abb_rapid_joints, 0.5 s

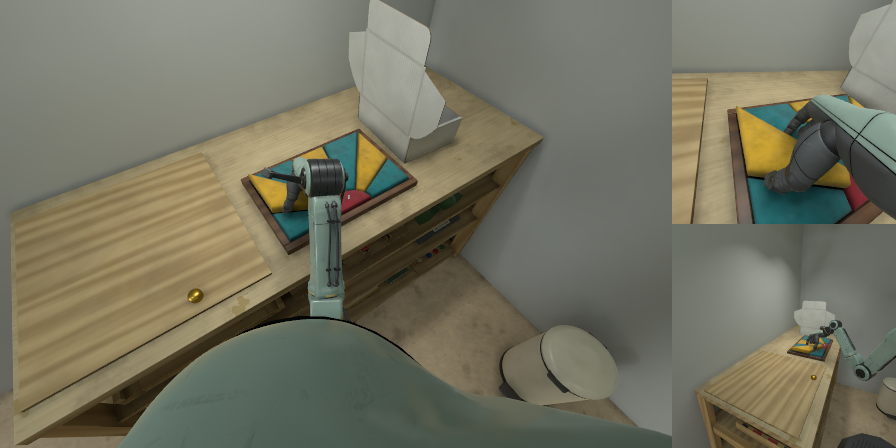R joints 14 18 121 15 -97 24, 637 -38 57, 15 39 -91, 93 -37 0, 49, tips 19 9 149, 19 101 150, 8 54 76, -13 52 68. Torso joints 547. Base. Camera 100 -19 656, 56 -15 -82, -27 -96 0
MoveAbsJ [13.9,17.7,121.2,14.8,-97.3,23.7], vmax, fine, tool0;
g_MoveTo 49.4;
Set_thumb [19.4,8.9,148.8];
Set_index [19.3,101.1,149.8];
Set_middle [8.0,53.7,75.6];
Set_ring [-13.3,51.6,67.9];
Set_torso [546.6];
Set_base [0.0,0.0,0.0];

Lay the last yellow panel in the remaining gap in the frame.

MoveAbsJ [13.9,17.7,121.2,14.8,-97.2,23.7], vmax, fine, tool0;
g_MoveTo 53.7;
Set_thumb [19.2,5.3,148.8];
Set_index [19.1,104.6,149.7];
Set_middle [8.0,53.7,75.5];
Set_ring [-13.3,51.7,68.0];
